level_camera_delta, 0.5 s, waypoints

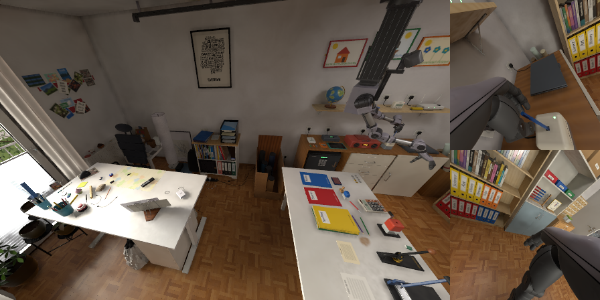R 1767 1001 1073, 0 100 0, 70 0 -71, 96, tips 15 -12 123, 26 105 124, 5 106 125, -16 106 122, -40 102 103. L 2147 1023 1721, 0 100 0, -97 0 -23, 24, tips 15 -27 124, 22 -66 125, 5 -66 126, -11 -40 66, -27 -38 60. Base. Camera 1220, -3 57 82, 100 6 0

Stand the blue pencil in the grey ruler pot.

L500500500500500500486t500493500i500507500m500509500r500499500l500499500 B500500500
